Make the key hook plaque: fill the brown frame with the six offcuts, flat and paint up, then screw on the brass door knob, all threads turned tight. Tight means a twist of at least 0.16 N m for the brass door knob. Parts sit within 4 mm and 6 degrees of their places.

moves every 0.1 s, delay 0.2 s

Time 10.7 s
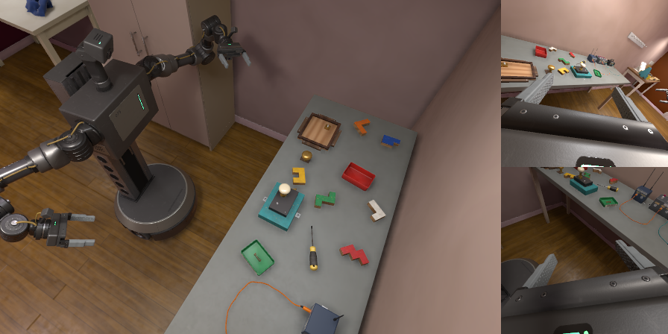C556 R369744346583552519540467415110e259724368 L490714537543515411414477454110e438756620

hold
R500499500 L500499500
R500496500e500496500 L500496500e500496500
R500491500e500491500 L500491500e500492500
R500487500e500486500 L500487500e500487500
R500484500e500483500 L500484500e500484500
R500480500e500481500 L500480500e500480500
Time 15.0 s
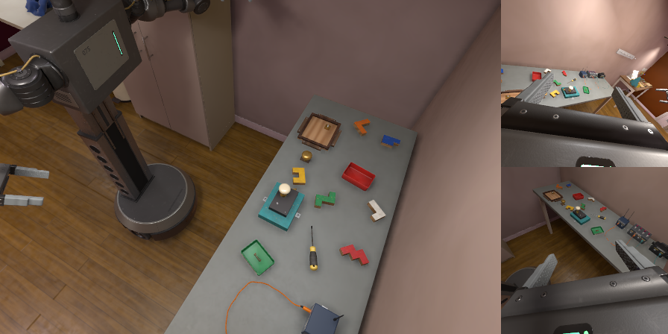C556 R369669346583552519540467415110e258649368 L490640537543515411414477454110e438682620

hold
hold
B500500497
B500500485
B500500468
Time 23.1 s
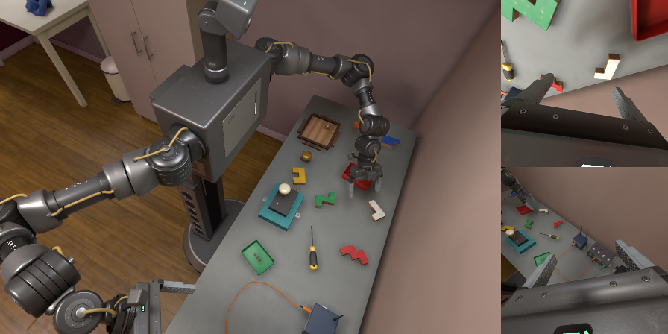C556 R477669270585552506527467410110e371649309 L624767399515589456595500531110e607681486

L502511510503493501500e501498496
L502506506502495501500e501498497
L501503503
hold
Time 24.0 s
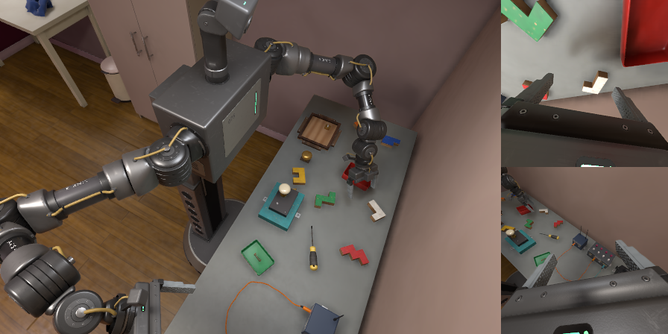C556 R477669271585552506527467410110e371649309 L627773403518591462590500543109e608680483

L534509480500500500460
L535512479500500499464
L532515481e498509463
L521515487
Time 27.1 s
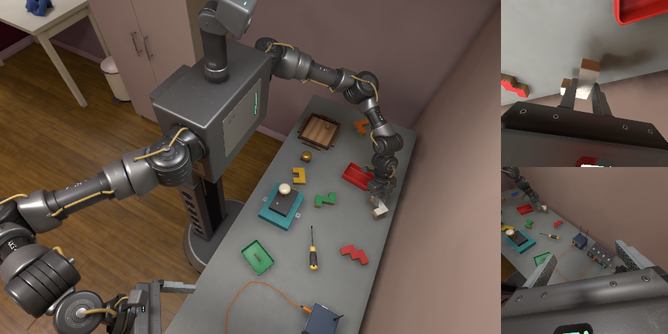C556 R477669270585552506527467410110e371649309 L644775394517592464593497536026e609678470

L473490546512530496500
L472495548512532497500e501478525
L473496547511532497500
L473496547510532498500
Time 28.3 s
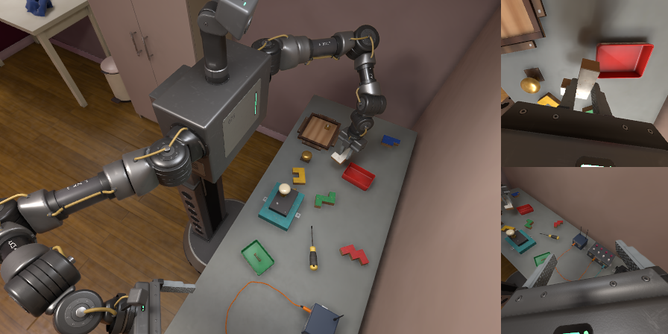C556 R477669270585552506527467410110e371650309 L609765451493600495553500415026e606660504

L472505545502532510500
L472505546501532511500e489506523
L473504545501531512500e489507521
L473507544500530513500
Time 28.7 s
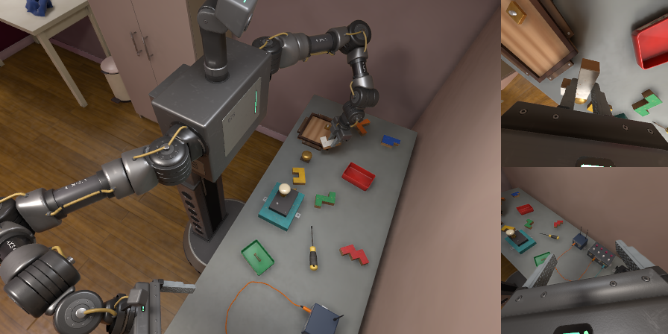C556 R477669271585552506527467410110e371649309 L596767472478597507503508400026e601662514

L474511541499528512500
L477519536498524511500e492514511
L483524529498519509500e494518506
L490524517499512505500
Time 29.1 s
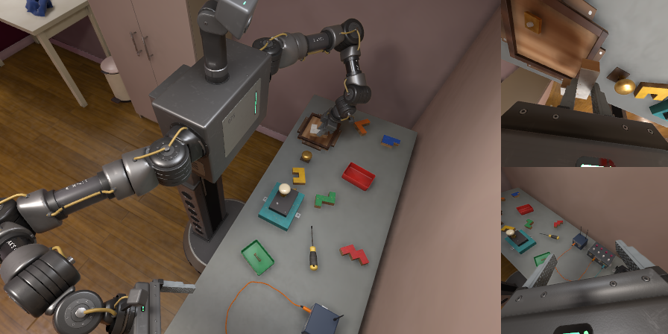C556 R477669271585552506527467410110e371649309 L585772490467593517462503407026e597666521

L496519507499505502500
L499511501
L500503500500500500500
hold
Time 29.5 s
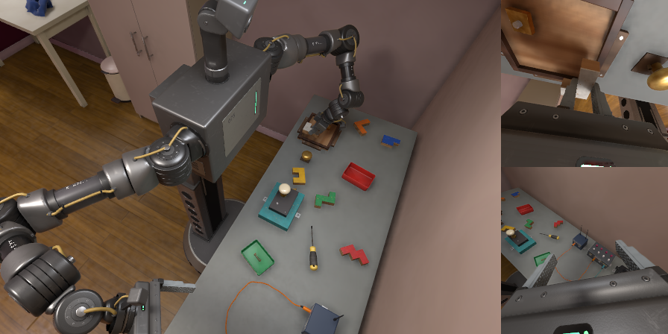C556 R477669271585552506527467410110e371649309 L582780494464591519452499412026e597672520

hold
L500500500
L500502499
L500503499500500499500
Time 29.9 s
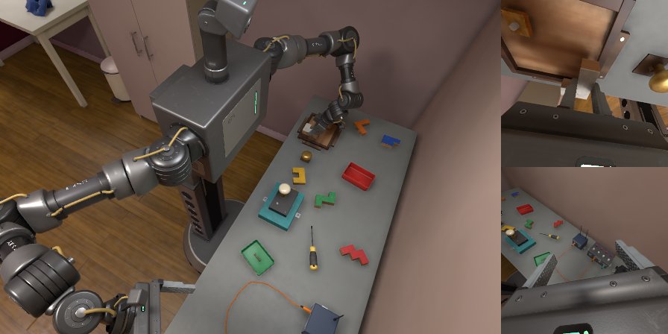C556 R477669271585552506527467410110e371649309 L582780494464591519452500412026e597672520

L500504499
L499504500
L500505500
L500505500
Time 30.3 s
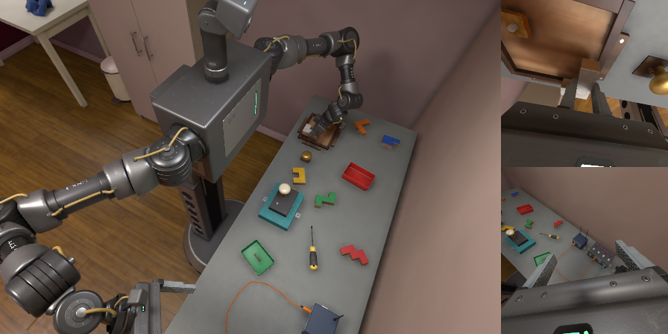C556 R477669270585552506527467410110e371649309 L582782494465592519452500412026e597673519

L501505500
L501505500
L500505500e498506501
L500504500e497506503
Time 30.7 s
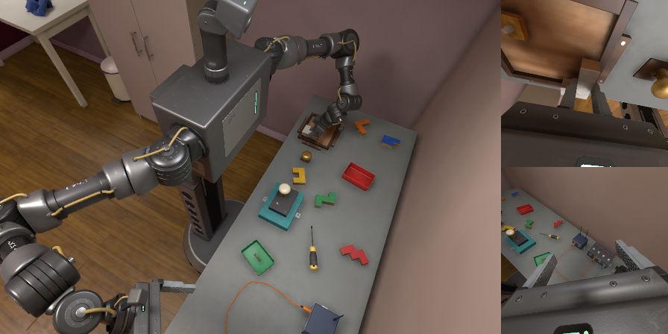C556 R477669271585552506527467410110e371649309 L582784494465592519452500412026e597674518

L500504500e498504502
L499505500
L499505500
L500504500
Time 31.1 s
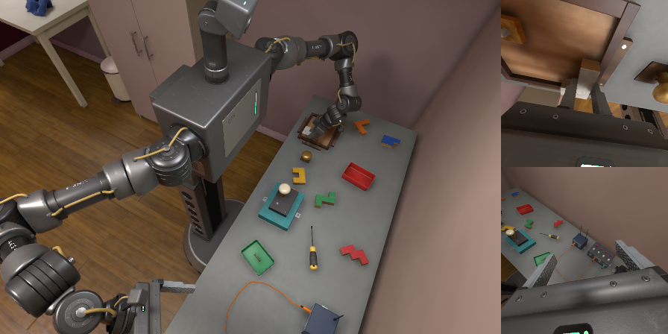C556 R477669271585552506527467410110e371649309 L582786494465592519452500412026e596676519

L500503500
hold
hold
L500500500
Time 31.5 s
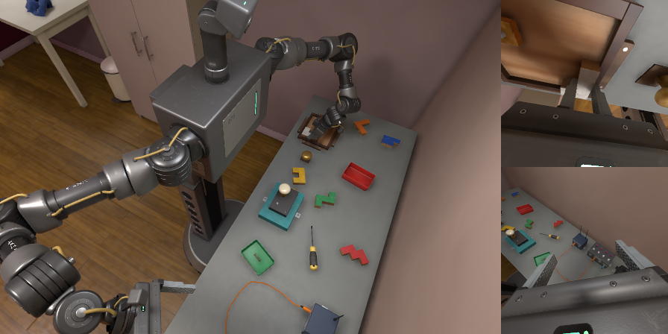C556 R477669270585552506527467410110e371649309 L582787494464591519452500412026e597677518

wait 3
L500500500500500500510
L500500500500500500507
hold
hold
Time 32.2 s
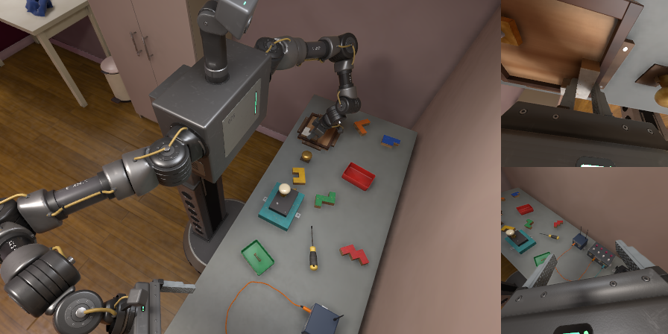C556 R477669271585552506527467410110e371649309 L582787494464591519452500412028e597677518

L500496500
L500488500
L501478497499501499500
L502467489498502499500
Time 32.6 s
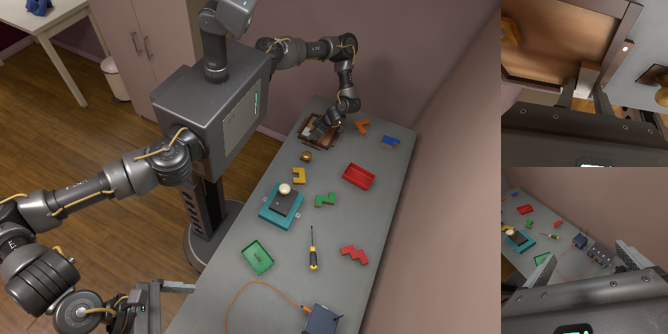C556 R477669271585552506527467410110e371649309 L582786494465591519452500412033e596676519

L505464477496503498539
L508471461494504497500
L510481450492506496500
L512490444491507495500
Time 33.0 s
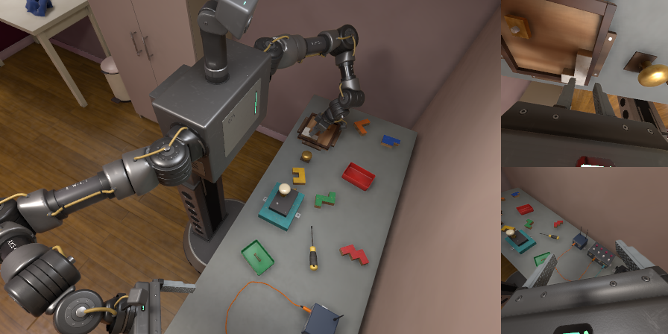C556 R477668271585552506527467410110e371649309 L584772485469594515449497414052e597670520

L512494443491507493500e516497469
L512495444492508493500e516498466
L512494444492508493500
L511495444491507493500
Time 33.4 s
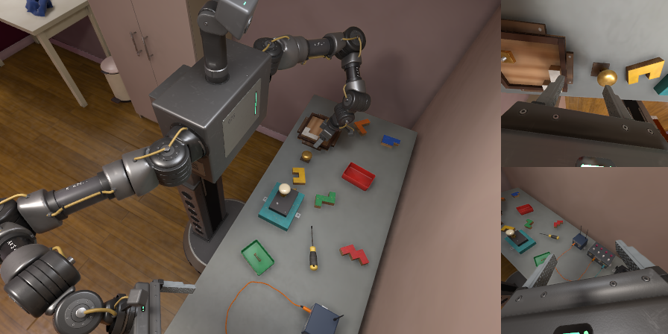C556 R477669270585552506527467410110e371649309 L589769461479597507439492421072e603669508

L512495443491507493500
L512496443492508493500
L512497443492508493500
L511498443492508493500
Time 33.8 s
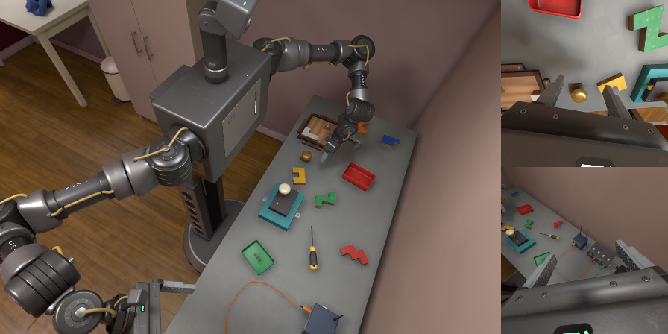C556 R477669271585552506527467410110e371649309 L594767440488599498431490428072e608670493

L511498444493507493500e505501462
L512499444493507494500e503502459
L512501444493508494500e501504461
L511502444493508494500e499506462
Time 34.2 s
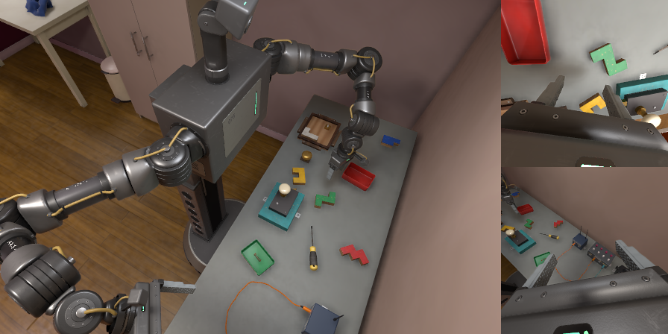C556 R477669270585552506527467410110e371649309 L600766413497599487421490439072e610671476

L511502444493508495500e497506461
L511503444493508495500e496504463
L511504445493508495500
L511505445494507495500
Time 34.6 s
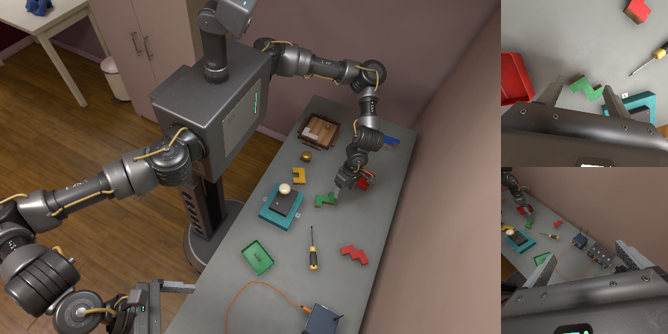C556 R477669270585552506527467410110e371649309 L604767389503597478414491450072e609673459

L510505444494507495500
L510505444494507494500
L510506445494508494500
L510509446494507494500
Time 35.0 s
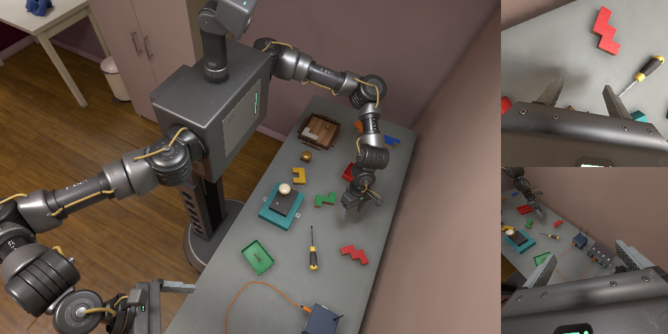C556 R477669270585552506527467410110e371649309 L608769368506595470409493459072e605676442

L510513452495506495500
L508521461496505495500
L506525471496504496500
L504524485
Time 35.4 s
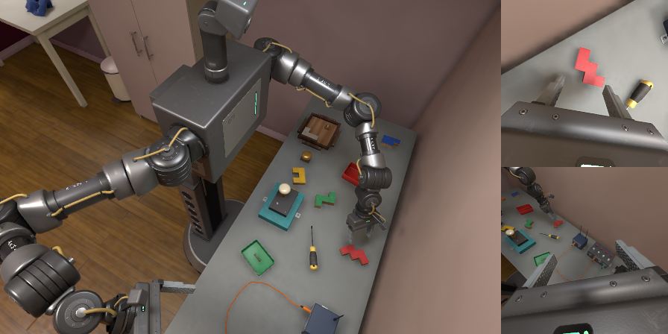C556 R477669270585552506527467410110e371649309 L613775345510592462405498470072e596682425

L503518496
L501509501500500499500
L500503501
hold
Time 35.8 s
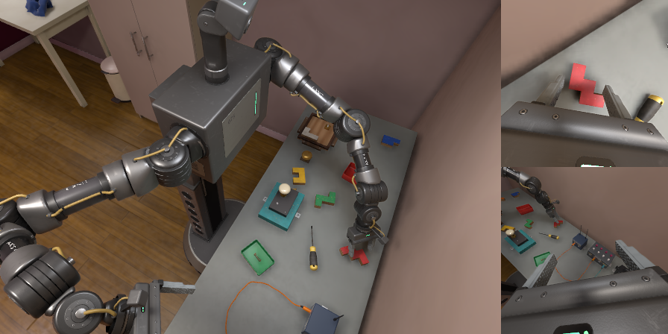C556 R477669270585552506527467410110e371649309 L614782341511591460404499471072e590688420

hold
L500508501
L500515501
L500518501
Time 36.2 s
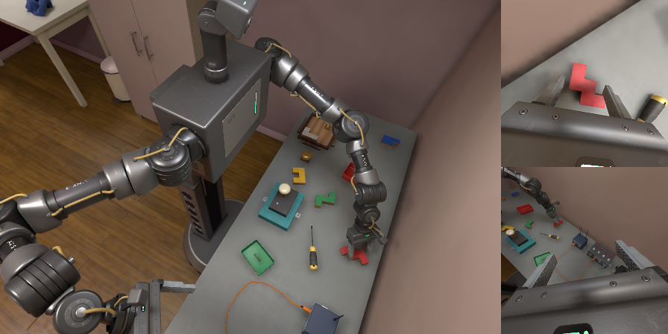C556 R477669270585552506527467410110e371649309 L614783341512591460404500472072e590689420

L501514500
L500509500
hold
hold
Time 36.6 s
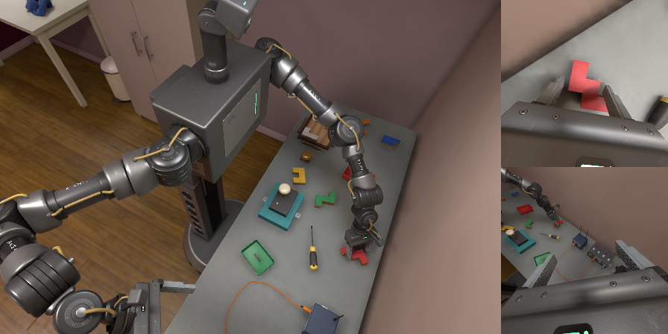C556 R477669270585552506527467410110e371649309 L614789341512591460404500472072e586693417

L500500501500500500471
hold
hold
hold
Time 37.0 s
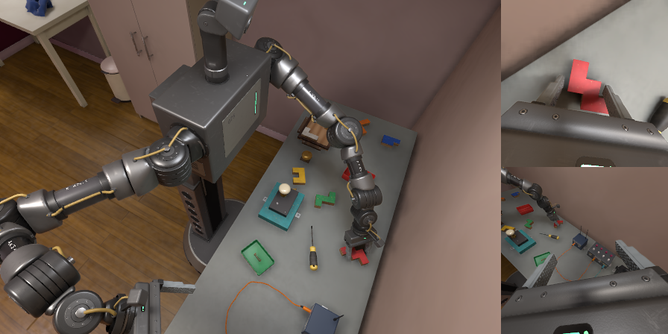C556 R477669270585552506527467410110e371649309 L614790341512591460404500472071e586693417

hold
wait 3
L500490500
L500479501500499500500
L500466505500497501500
